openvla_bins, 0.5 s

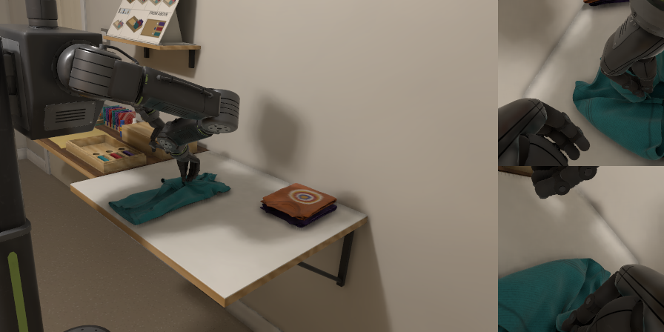R -220 40 1421, -7 93 35, 45 -28 84, 0, tips 13 34 106, 20 42 106, 4 41 107, -10 38 102, -24 40 91. L -312 -58 1456, -23 93 28, -90 -9 -43, 34, tips 13 -16 104, 18 -62 105, 3 -63 105, -10 -63 102, -23 -64 92. Base. Camera 1385, 7 -93 -35

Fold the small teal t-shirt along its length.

126 137 134 129 123 126 0 128 128 128 128 128 128 128 128 128 128 128 128 128 128 128 128 128 128 128 128 128 108 128 128 128 128 128 128 128 128 128 128 128 128 128 128 128 128 128 128
